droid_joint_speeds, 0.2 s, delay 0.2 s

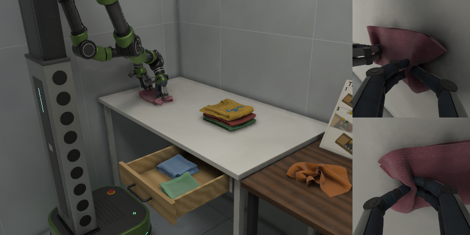R joints -36 24 49 -29 -98 -47, 496 20 802, 4 5 -100, 7 100 5, 4, tips 0 -10 142, 12 12 145, -12 12 145. L joints 4 6 78 -4 -81 -95, 502 175 821, 3 -59 -81, 5 81 -59, 1, tips 0 7 142, 12 -11 146, -12 -11 146. Torso joints 744. Base. Camera -599 -1566 1479, 55 74 -38, 79 -61 -5

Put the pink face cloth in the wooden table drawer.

[0.14, -0.30, 0.63, 0.22, 0.01, -0.21, 1.00, 0.000, 0.000, 0.000, 0.000, 0.000, 0.000, 0.000, 0.000, 0.000, -0.08, -0.09, 0.31, -0.05, -0.24, 0.09, 1.00, 0.000, 0.000, 0.000, 0.000, 0.000, 0.000, 0.000, 0.000, 0.000, 0.000, 0.000, 0.000, 0.00]
